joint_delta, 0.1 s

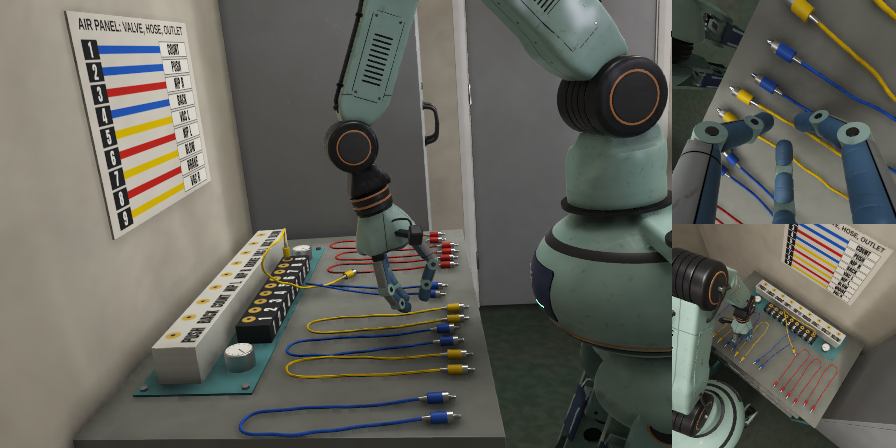R joints -20 32 123 4 37 11, 315 131 906, -27 -3 -96, 96 10 -27, 24, tips 0 -20 146, 17 10 146, -18 10 147. Torso joints 322. Base. Camera 253 1001 1271, 18 -95 -26, -98 -16 -11

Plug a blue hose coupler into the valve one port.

R498500506502495499499t500500500i500500500m500500500
